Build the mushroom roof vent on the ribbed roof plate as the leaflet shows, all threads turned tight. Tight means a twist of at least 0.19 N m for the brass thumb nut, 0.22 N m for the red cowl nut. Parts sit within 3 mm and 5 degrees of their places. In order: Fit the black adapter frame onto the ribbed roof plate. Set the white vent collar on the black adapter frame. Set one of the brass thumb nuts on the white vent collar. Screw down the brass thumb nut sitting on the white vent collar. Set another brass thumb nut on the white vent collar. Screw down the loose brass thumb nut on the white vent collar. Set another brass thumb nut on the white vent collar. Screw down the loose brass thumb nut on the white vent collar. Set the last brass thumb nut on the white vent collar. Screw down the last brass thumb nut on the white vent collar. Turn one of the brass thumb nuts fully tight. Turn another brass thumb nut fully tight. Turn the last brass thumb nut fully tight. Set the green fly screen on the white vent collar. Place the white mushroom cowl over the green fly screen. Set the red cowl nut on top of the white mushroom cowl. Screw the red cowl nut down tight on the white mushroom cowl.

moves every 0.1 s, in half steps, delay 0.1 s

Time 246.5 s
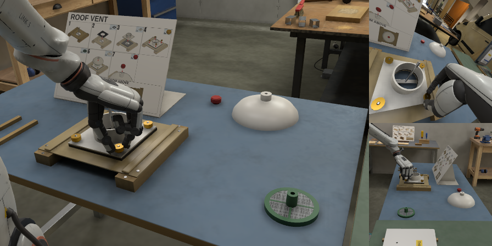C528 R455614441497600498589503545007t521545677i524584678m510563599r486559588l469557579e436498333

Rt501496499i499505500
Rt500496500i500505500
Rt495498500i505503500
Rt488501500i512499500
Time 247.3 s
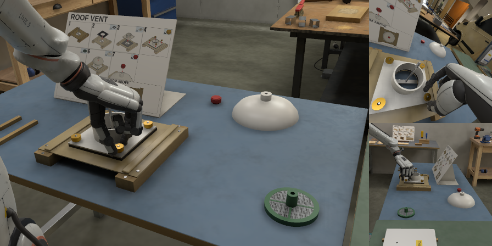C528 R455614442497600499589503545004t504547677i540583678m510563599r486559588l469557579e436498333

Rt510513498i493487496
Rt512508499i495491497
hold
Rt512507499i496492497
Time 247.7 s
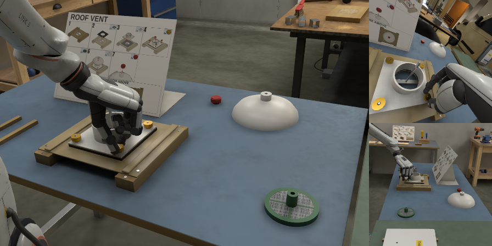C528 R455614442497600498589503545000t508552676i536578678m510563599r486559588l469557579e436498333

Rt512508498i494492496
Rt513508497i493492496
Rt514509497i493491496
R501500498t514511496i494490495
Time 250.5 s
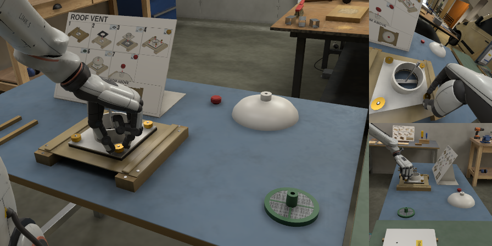C528 R455614441497600498589503545007t522545677i523584678m510563599r486559588l469557579e436498333

Rt499496500i501505500
Rt493498500i506502500
Rt486503500i512498500
Rt484507500i515493500
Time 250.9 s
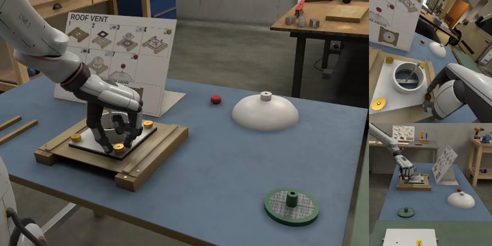C528 R455614442497600498589503545014t518541676i527589678m510563599r486559588l469557579e436498334

Rt489509500i511492500
Rt498509500i503491499
Rt506512499i496489498
Rt510513498i493487496
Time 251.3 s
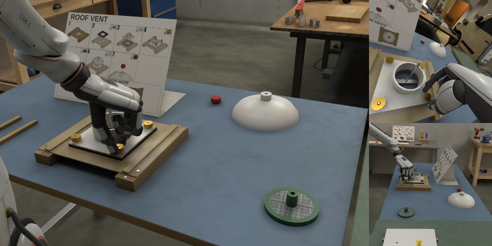C528 R455614442497600499589503545000t506551676i539579678m510563599r486559588l469557579e436498334

Rt511508499i495491497
Rt511507499i495492497
Rt512507498
Rt512508497i494492496
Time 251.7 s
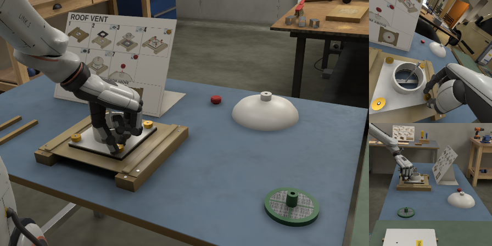C528 R455614442497600499589503545000t508551677i535578678m510563599r486559588l469557579e436498333

Rt513509497i494492496
Rt513510497i493491496
Rt513512497i494490496
Rt513513496i495489496
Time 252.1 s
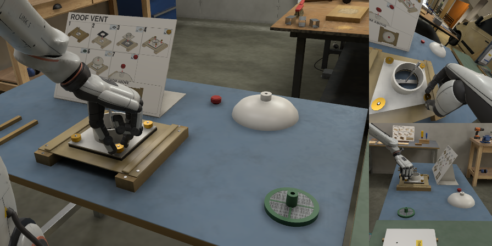C528 R455614442497600499589503545005t514546676i529583678m510563599r486559588l469557579e436498333

Ri497488496
Rt505500499i497502499
Rt503497499i499504499
Rt502496500i500505500
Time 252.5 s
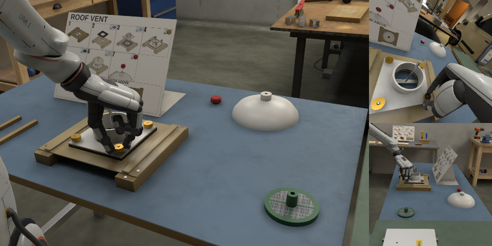C528 R455614441497600499589503545010t521543676i522586678m510563599r486559588l469557579e436498333

Rt497498500i504503500
Rt489501500i510500500
Rt484506500i515495500
Rt485508500i513492500
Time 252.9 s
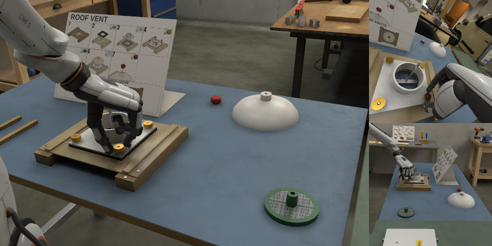C528 R455614442497600499589503545013t514542676i530589678m510563599r486559588l469557579e436498333

Rt494509500i506491500
Rt503511499i498489498
Rt510513498i494487496
Rt512509499i494490497
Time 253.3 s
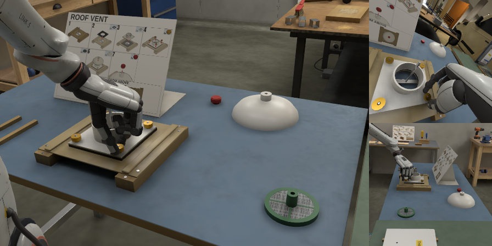C528 R455614442497600498589503545000t506551676i538578678m510563599r486559588l469557579e436498334

Ri495491497
Rt512508499i495491497
Rt512508498i494491496
Rt513509497i493491496
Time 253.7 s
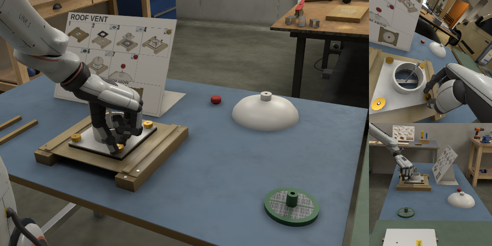C528 R455614442497600499589503545000t508550677i536579678m510563599r486559588l469557579e436498333

Rt514510496i493491495
Rt514512496i494489495
Rt512513496i495488496
Rt510514496i496488496
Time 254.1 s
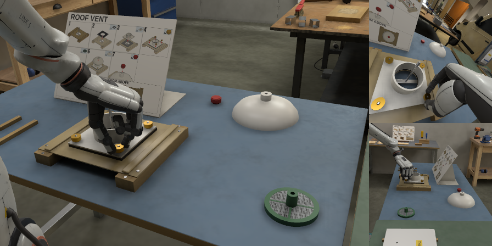C528 R455615441497600498589503545007t517546677i527584678m510563599r486559588l469557579e436498333

Rt504500499i497501500
Rt502498499i499503499
Rt501496500i500505500
Rt498497500i502504500
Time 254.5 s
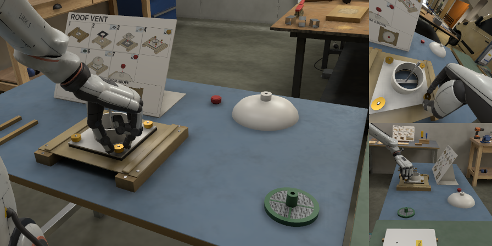C528 R455614442497600499589503545010t522543676i523586678m510563599r486559588l469557579e436498333

Rt492499500i508501500
Rt485503500i513497500
Rt484507500i514493500
Rt490509500i509492500
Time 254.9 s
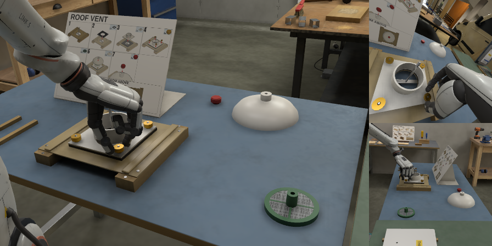C528 R455614442497600499589503545011t511543676i534587678m510563599r486559588l469557579e436498334

Rt500510499i502490499
Rt508512498i495488497
Rt510513498i493487496
Rt511508499i495492497
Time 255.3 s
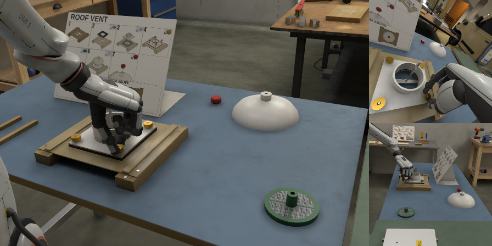C528 R455614442497600498589503545000t507552676i537577678m510563599r486559588l469557579e436498334

Rt511507499i495492497
Rt512507499i495493497
Rt513508498i494492496
Rt514509497i494492496
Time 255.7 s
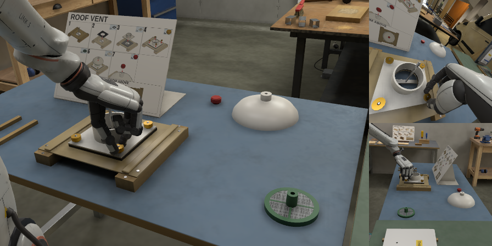C528 R455614442497600499589503545000t509550677i534580678m510563599r486559588l469557579e436498333

Rt514510496i494491495
Rt513511496i494489496
Rt512513496i495488496
hold
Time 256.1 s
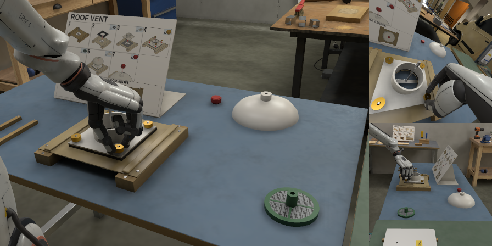C528 R455614442497600498589503545007t518545676i525584678m510563599r486559588l469557579e436498333

Rt504499500i498502500
Rt502496500i499505500
R500500500t501496499i500505499
Rt495498499i505502499
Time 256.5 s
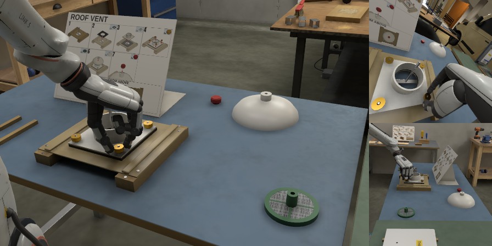C528 R455614442497600499589503545012t522542677i522588678m510563599r486559588l469557579e436498333

Rt488502500i511498500
Rt484507500i515494500
Rt487508500i513493500
Rt496509499i505492499
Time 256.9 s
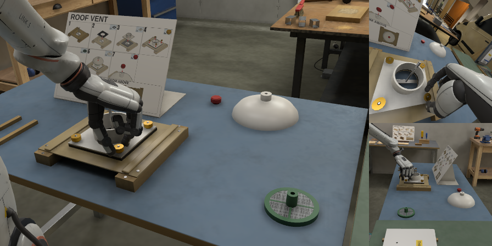C528 R455615442497600499589503545008t507545676i537585678m510563599r486559588l469557579e436498334

Rt505511499i497489498
Rt510513499i493486497
Rt512509500i494491498
hold
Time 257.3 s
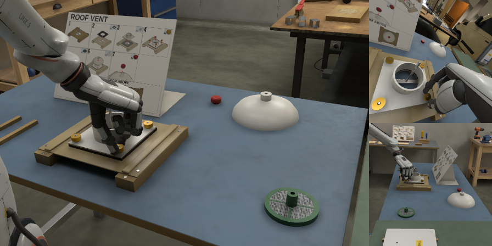C528 R455614442497600499589503545000t506551676i537578678m510563599r486559588l469557579e436498334

Rt512508498i495492496
Rt512508498i494492496
Rt514509497i494491496
Rt514510497i493490496
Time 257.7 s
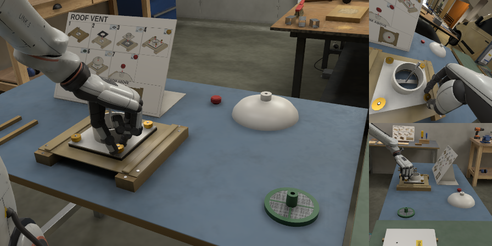C528 R455614442497600499589503545002t509549677i533581678m510563599r486559588l469557579e436498333

Rt514512496i494489495
Rt512513495i495488495
Rt510514495i497488495
Rt503500499i497501500
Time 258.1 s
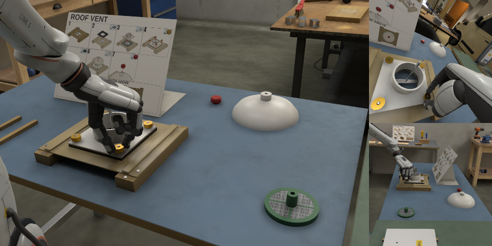C528 R455615441497600498589503545007t521545676i524584678m510563599r486559588l469557579e436498333

Rt501497500i499504500
Rt500495500i499505500
Rt497497500i503504500
Rt491500500i509501500
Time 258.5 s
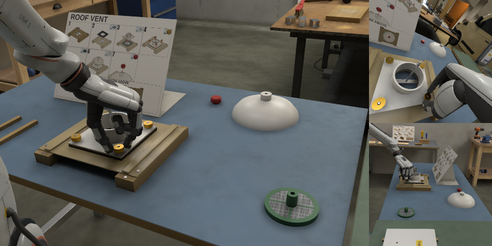C528 R455615442497600499589503545013t522541676i522588678m510563599r486559588l469557579e436498334

Rt485505500i514496500
Rt485508500i514492500
Rt492509500i508492500
Rt501510499i500490498
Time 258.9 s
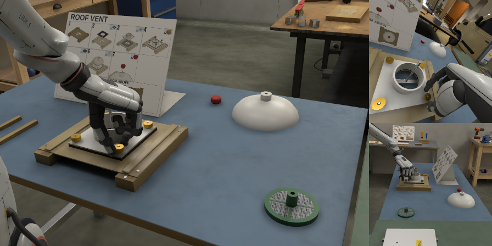C528 R455615442497600499589503545006t505547676i539584678m510563599r486559588l469557579e436498334

Rt508513499i494487497
Rt510512498i493487496
Rt511508499i495492498
Rt512507499
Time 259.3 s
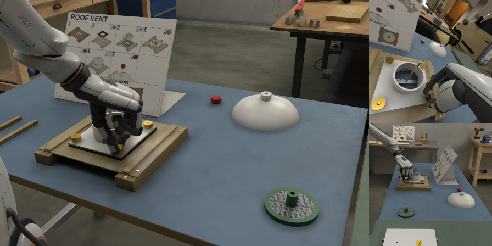C528 R455614442497600499589503545000t507552676i536577678m510563599r486559588l469557579e436498334

Rt512507498i495492496
Rt513508497i494492495
Rt513509496i493492495
Rt514510496i494491496
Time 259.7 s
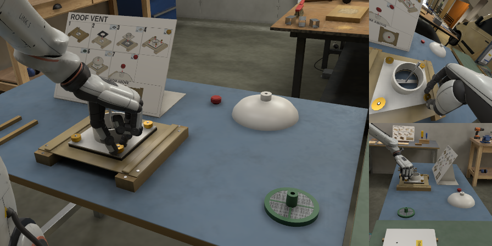C528 R455614442497600499589503545003t511548676i532581678m510563599r486559588l469557579e436498334

Rt513512496i494489496
Rt512513496i496488496
hold
Rt503499500i498503500
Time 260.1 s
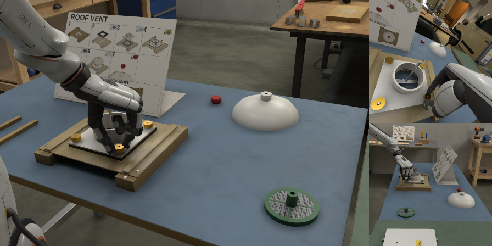C528 R455614442497600499589503545008t520545676i524584678m510563599r486559588l469557579e436498334

Rt501496500i499505500
Rt500496500i501505500
Rt494498500i507502500
Rt487502500i512498500
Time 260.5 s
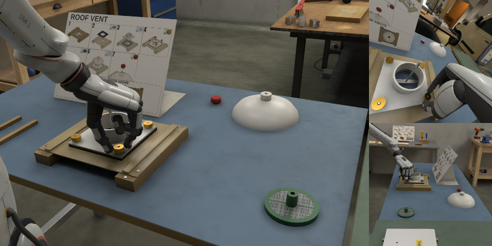C528 R455615442497600499589503545014t521541676i524589678m510563599r486559588l469557579e436498334

Rt484507500i515493500
Rt488509500i510492500
Rt497510499i503491499
Rt506512498i496489497
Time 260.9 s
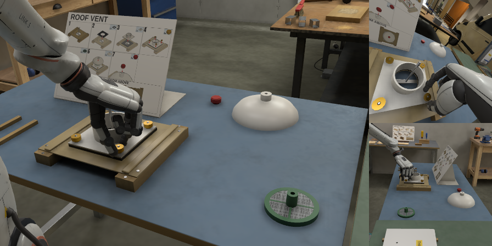C528 R455615442497600499589503545003t504548676i540582678m510563599r486559588l469557579e436498334

Rt510513498i493487496
Rt512508499i495491497
Ri495492497
Rt512507499i495492497
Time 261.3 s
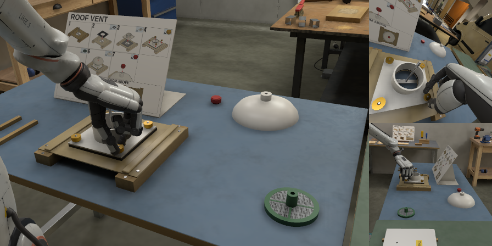C528 R455614442497600498589503545000t507552676i536578678m510563599r486559588l469557579e436498334

Rt513508498i494492496
Rt514509497i494491496
Rt515510497i494491496
Rt515511496i494489495
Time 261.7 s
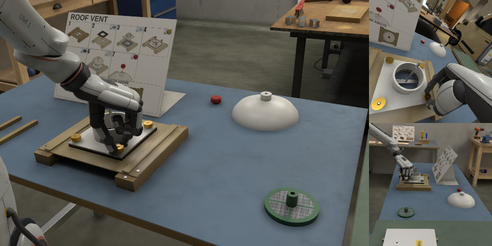C528 R455614442497600498589503545004t511548676i531582678m510563599r486559588l469557579e436498334

R501500498t514513496i495488496
Ri497487496
Rt503499500i497501500
Rt501496500i499504500
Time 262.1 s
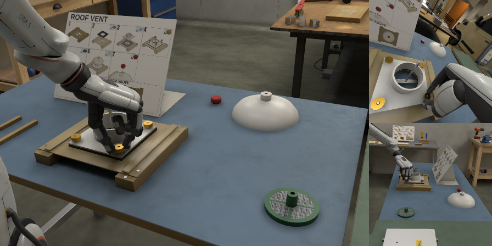C528 R455615441497600498589503545007t522545677i523585678m510563599r486559588l469557579e436498333

Rt500495500i499505500
Rt496497499i504503499
Rt489501500i510500500
Rt484506500i515495500
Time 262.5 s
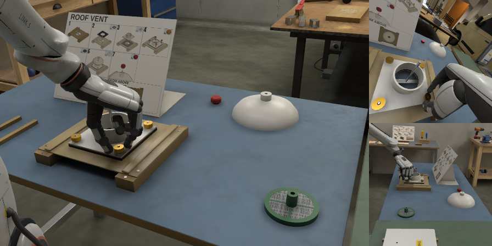C528 R455615442497600498589503545014t520541676i525589678m510563599r486559588l469557579e436498334

Rt486509500i514492500
Rt494509499i506491499
Rt503511499i498490498
Rt509512499i493487497
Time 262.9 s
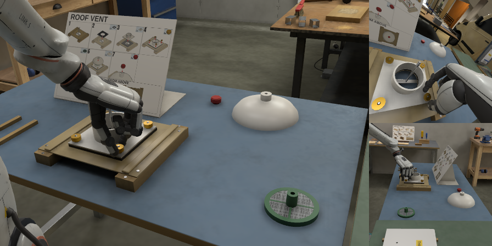C528 R455615442497600499589503545000t505550676i540580678m510563599r486559588l469557579e436498334

Rt511508499
Rt511507499i495492497
Rt511507499
Rt512508498i495492496
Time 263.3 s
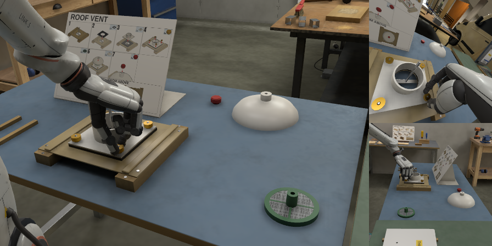C528 R455614442497600499589503545000t508551676i536578678m510563599r486559588l469557579e436498333

Rt513508497i494492496
Rt513509497i493491496
Rt513510496i493490495
Rt512512496i494489496
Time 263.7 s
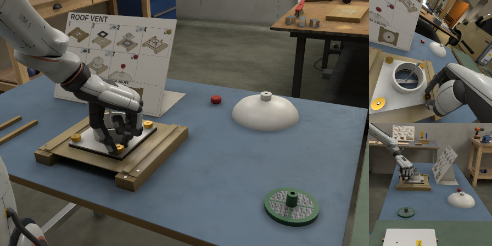C528 R455615441497600499589503545004t514547676i530582678m510563599r486559588l469557579e436498333

Rt511513496i496488496
Rt505500500i496501500
Rt503498500i498503500
Rt502496500i500505500
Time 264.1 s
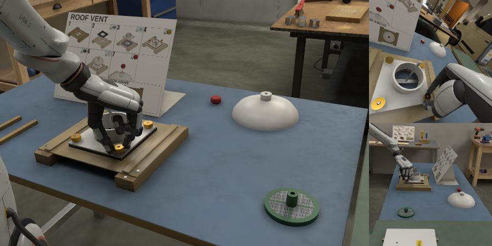C528 R455615441497600499589503545010t521544677i522586678m510563599r486559588l469557579e436498333

Rt499497500i502504500
Rt492499500i508501500
Rt486504500i514497500
Rt484508500i515493500
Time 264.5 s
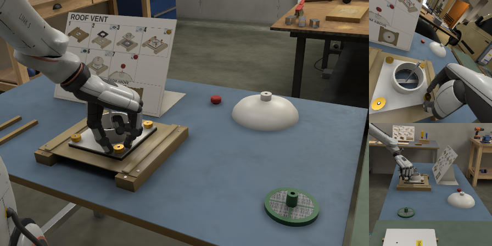C528 R455615442497600499589503545014t517541677i528589678m510563599r486559588l469557579e436498334

Rt490509499i509492499
Rt500510499i501490498
Rt508512498i495488497
Rt510512498i493487496
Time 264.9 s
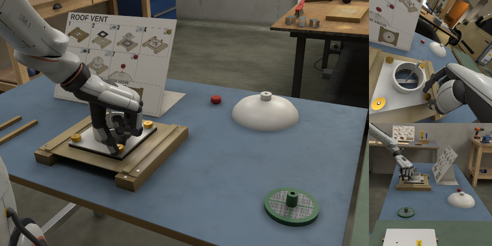C528 R455615442497600498589503545000t506552676i539579677m510563599r486559588l469557579e436498334

Rt511508499i495491497
Rt511507499i495492497
Rt512507499i495492497
Rt513508498i494492496
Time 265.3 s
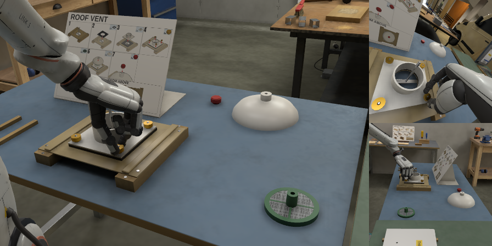C528 R455614442497600499589503545000t508551676i536579678m510563599r486559588l469557579e436498334

Rt514509497i493491496
Rt515510497i493491496
Rt515511496i494489495
Rt513513496i496488496
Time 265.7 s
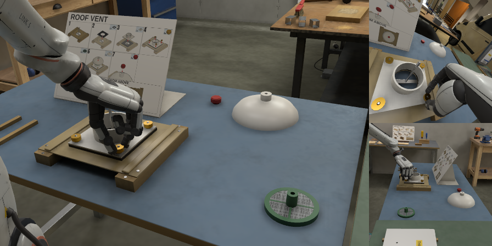C528 R455614441497600498589503545006t514546677i528584678m510563599r486559588l469557579e436498333

Rt510514496i498487496
Rt502499500i498502500
Rt500496500i499505500
R499500502t499495500i500505500
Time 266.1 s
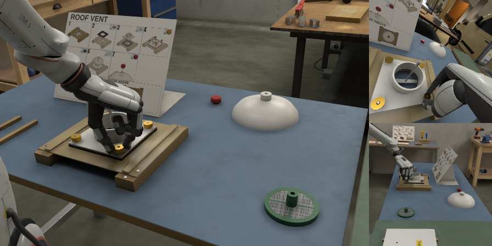C528 R455615441497600498589503545009t522544677i522586678m510563599r486559588l469557579e436498333

Rt495497499i506503500
Rt488502500i512498500
Rt484507500i515494500
Rt486508500i512492500
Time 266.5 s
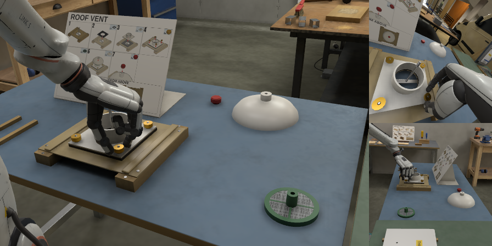C528 R455615442497600498589503545012t513542676i532588678m510563599r486559588l469557579e436498334

Rt495509499i504491499
Rt505511499i497489498
Rt510513498i493487496
Rt512508499i495491497
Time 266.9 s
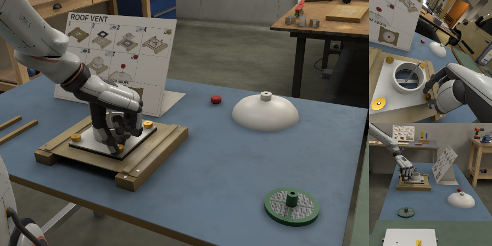C528 R455615442497600498589503545000t506552676i538577678m510563599r486559588l469557579e436498334

Ri495492497
Rt512507499i495492497
Rt512508498i494492496
Rt513509497i494492496
